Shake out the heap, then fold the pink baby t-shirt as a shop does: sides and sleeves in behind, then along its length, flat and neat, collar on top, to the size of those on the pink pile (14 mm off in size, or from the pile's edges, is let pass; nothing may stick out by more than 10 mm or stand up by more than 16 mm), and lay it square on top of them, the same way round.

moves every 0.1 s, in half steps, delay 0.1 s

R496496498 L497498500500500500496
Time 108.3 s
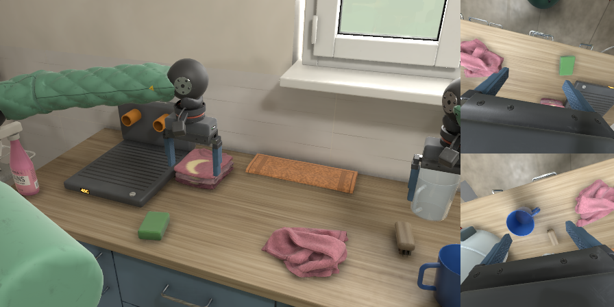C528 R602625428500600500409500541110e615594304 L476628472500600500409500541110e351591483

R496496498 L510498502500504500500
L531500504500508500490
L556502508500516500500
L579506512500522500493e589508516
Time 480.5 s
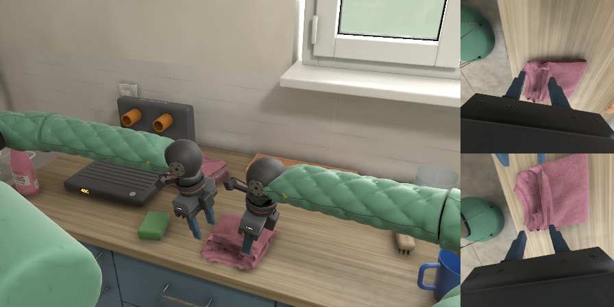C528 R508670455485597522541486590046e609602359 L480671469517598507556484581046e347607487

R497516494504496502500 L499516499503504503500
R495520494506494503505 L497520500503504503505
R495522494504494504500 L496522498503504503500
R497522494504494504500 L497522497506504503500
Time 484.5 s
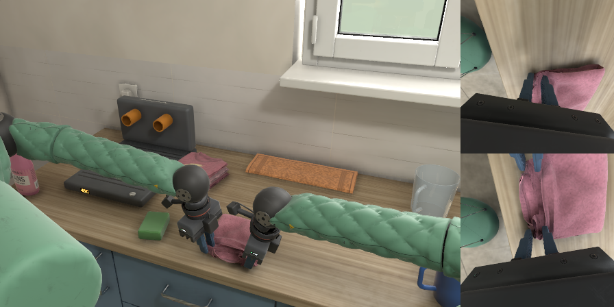C528 R508685457479594528534480592016e612613358 L481686470513598513561482577016e353612490

R500498503 L500500503
R500498503500500500494 L500500503500500500492
R500498503 L503500503500500500495
R500498503 L503500503500500500504
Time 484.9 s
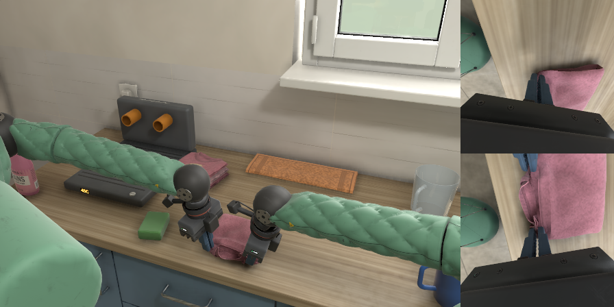C528 R508685457479594528534481592006e612613359 L482686471513598513561482577003e353612490

hold
hold
L499500499500500500495
hold
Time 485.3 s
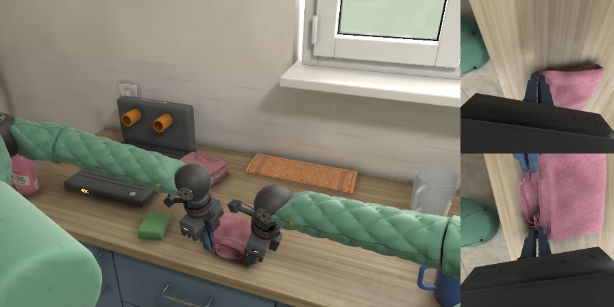C528 R509685458479594528534481592006e612613359 L482686471513598513561482577005e353612490

hold
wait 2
R499498501
hold
hold
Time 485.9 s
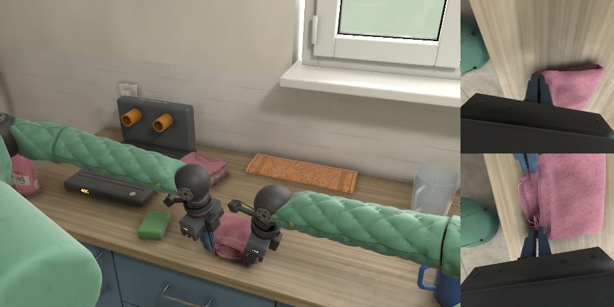C528 R509685458479594528534481592006e612613359 L482686471513598513561482577003e353612490

R499500499
R499498499 L497498500
R499492499 L500494500
R499486499 L500486500
R499478501497500500500 L500478500499500501500
R500472503496500501500 L501472501497500500500
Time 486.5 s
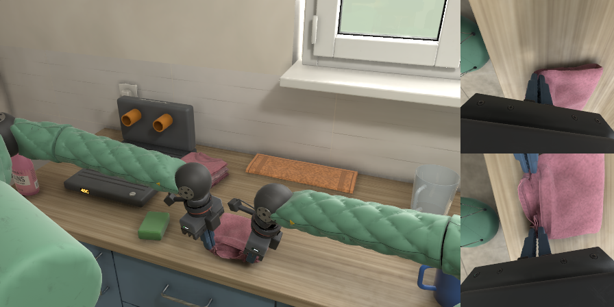C528 R509684458479594528534481592006e612612359 L483685471513598513561482577003e353612490

R498468504496500501490 L501468501494498500500e504494499
R500468506497500503500e495490507 L501468504494496500500e503492497
R500470506494500503500 L503468506494496500500
R501472504494500503500 L501472504494498500500
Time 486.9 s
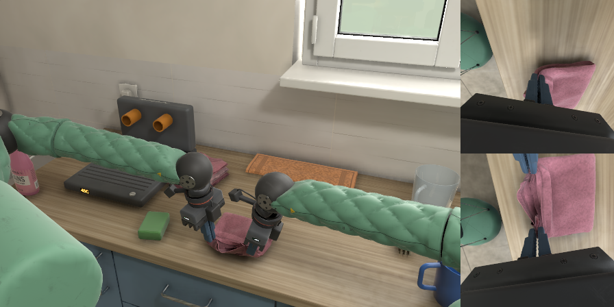C528 R509678459478594525534484592006e611610359 L483679472513599510560485578003e353609489

R503476506 L500478506496498501500
R503482506499500501500 L500484506496498501500
L501488501
R499494499
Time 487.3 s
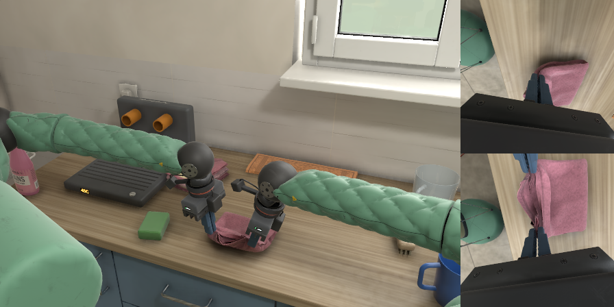C528 R510674461476595522535487593005e611608359 L484675474512599506559488580003e353608489

hold
hold
R497502497 L497504497
R496510496 L496510496503500500500
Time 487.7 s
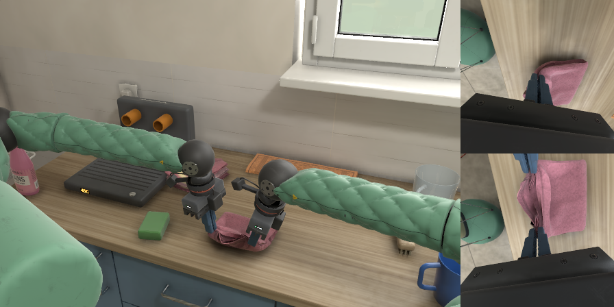C528 R510673461476595522535487593005e611608359 L484674474512599506559488580003e353608489

R496516493501500499500 L495516494503502500500
R496520490 L493520493504504499500
R496522490504500499500 L492522491506504500500
R496522490 L492522491
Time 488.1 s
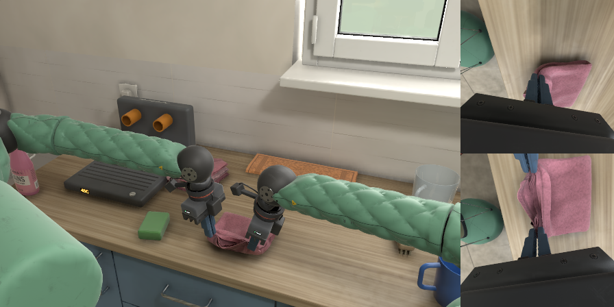C528 R510677460477595523534486593005e611610359 L483678473512599508560486579003e353609489

R498524489501500499500 L493522490503502500500
R496524490e498510510 L493522493
R496518493 L495518494
R497510494 L495512494
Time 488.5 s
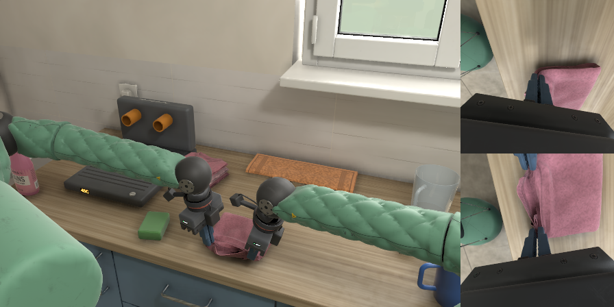C528 R509683458477594524534485593005e612612358 L482683471512599510561485577003e353612490

hold
R497500497 L497500497
hold
hold
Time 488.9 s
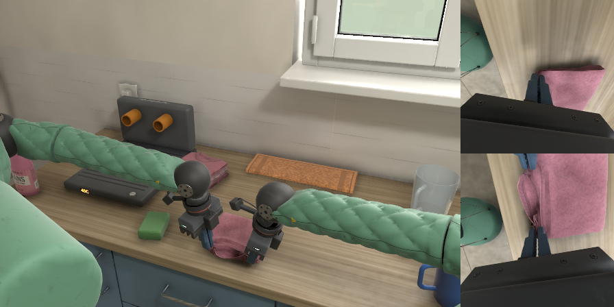C528 R509684457477594524534484593005e612612358 L482685471512599510561485577003e352612490

R497498497 L497498497500500500510
R497498494500500500510 L497498494499500501512
R496496493499500501500 L496498493e507502502
R496496493497500500520 L496498493499500501511e504500502
R495496491497500500500 L495496491499500501500
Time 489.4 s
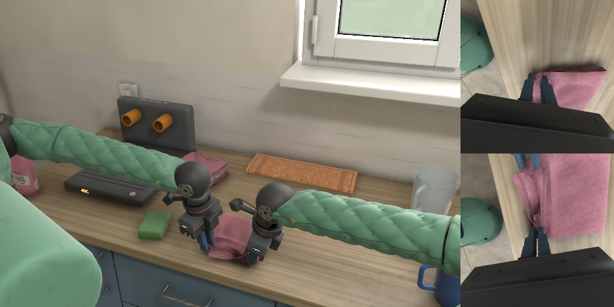C528 R509684456477594524535485593008e612612358 L481685470512599509562486577015e353612490

R495496491497500500504 L495496491496500501505
R496498493499500501500 L496496493
R496498496499500501500
hold
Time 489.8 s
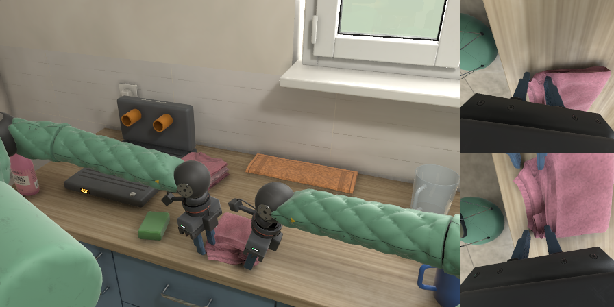C528 R508684455477595522535487593030e612612358 L481685469511599507562488578030e352612490

hold
hold
R495494491 L495494491500502500500
R492490486 L492492486501506501500
R495484488 L493486487
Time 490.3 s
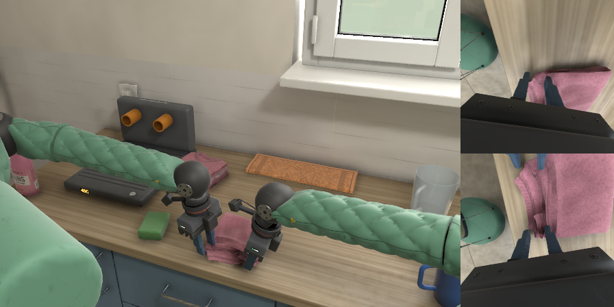C528 R508684454476595522535487593030e612612358 L480685468511599507562488577030e352612490

R497480494501500499500 L497480494501502499500
R499476499 L500474500501498499500
R499470501501500499500 L500470503501498499500
R500466506503500500500e497486500 L500466503503498497500
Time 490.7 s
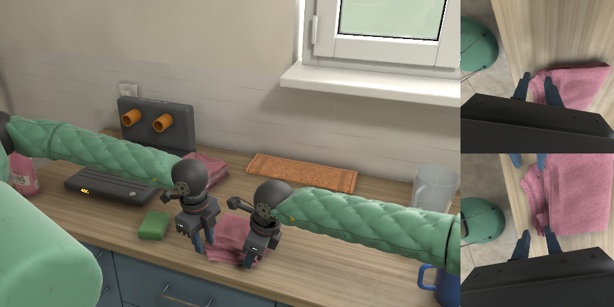C528 R507680453477595523534486593030e612611357 L480681467511599508563487576030e352610489

R501464507504500499500e496486501 L500464506
R501468504 L500468506501498499500
R501476504 L501474504
R500486503 L501484501501498499500
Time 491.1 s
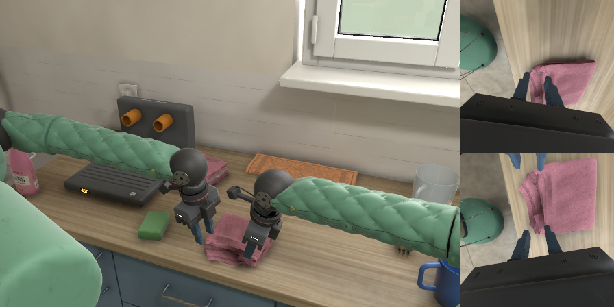C528 R508674454477594524534484593030e612608355 L480675468512599509562485577030e351607488

hold
hold
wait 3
R497496497
hold
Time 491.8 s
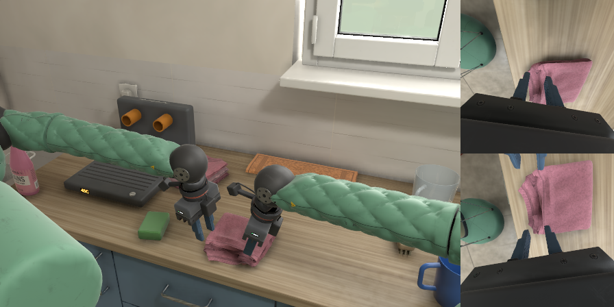C528 R508672455477594524534484593030e612607355 L481673468513599510561484577030e351606488

hold
hold
R499498501504500499503 L497504500499500501503
R499502501506502497510 L496510501499498501514
R499506501507504496500 L496516501499498501500
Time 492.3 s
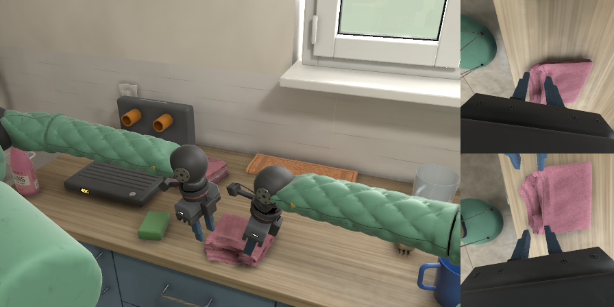C528 R508672455478594526534482592030e612607355 L480674468512599509561485578042e351607488

R499508501510504496517 L494520500499496501510e504510504
R499510501513504496500 L494524500496496501500
R499512501510506496500 L496524498496498501503
R499514501509504498500 L497524500497498500500
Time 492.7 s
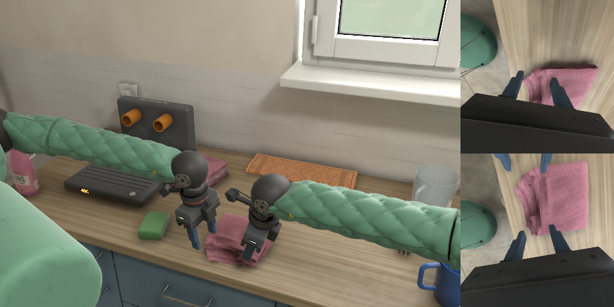C528 R508675455481592534537475590048e612608355 L480679469511599507560488579057e351608489

R499516501 L499524499497498500500
R499518499e498510510 L499526499
R499520499501500499503 L499524499499500501500
R499516501 L499518499499500501500
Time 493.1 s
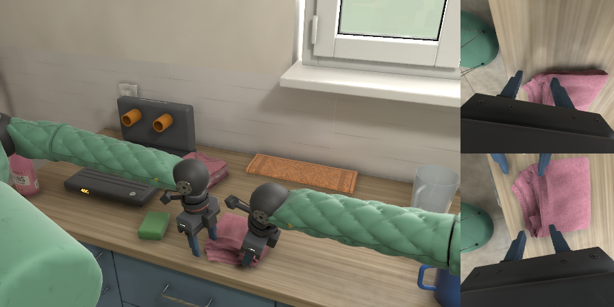C528 R508679456482591536538472588048e612609355 L480685469510599506559489580057e351612490

R499512501 L499512499499500501500
R499504499 L499506499
hold
R499498499
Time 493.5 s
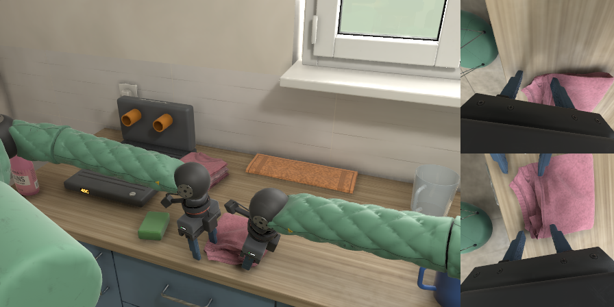C528 R508682456483591537538472588051e612610356 L480687469510599505559490580057e352613490

hold
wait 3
R500496503
R501496507
R504498510
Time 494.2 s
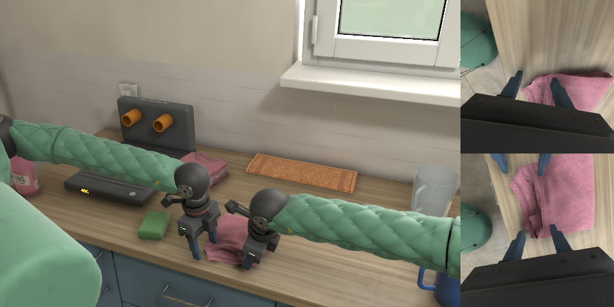C528 R508682456483591537538471588051e612610356 L480687469510599505559490580057e352613490

R505498512
R505498514
R505496514
R505498514
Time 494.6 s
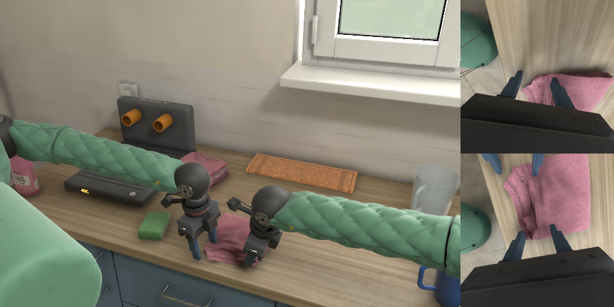C528 R510682459483591537538472588051e612611357 L480687469510599505559490580057e352613490

R504498513
R504498510
R501496507
R500498503
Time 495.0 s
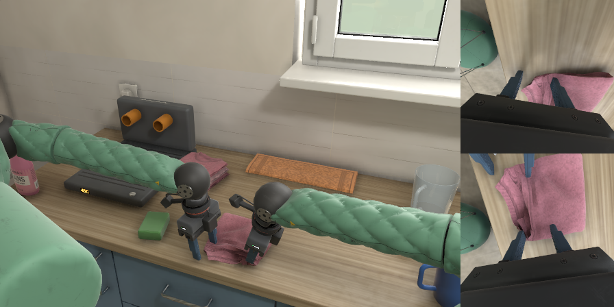C528 R511682462483591537538472588051e612611358 L480687469510599505559490580057e352613490

R499498501
hold
hold
R496498493e497498506
